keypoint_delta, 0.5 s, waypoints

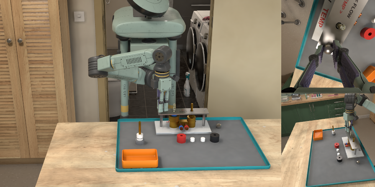R 91 762 1686, 0 100 0, 44 1 -90, 23. Base. Camera 879, 0 38 92, 100 0 0

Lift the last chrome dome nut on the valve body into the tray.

R500498500499499462502499537 B500500500
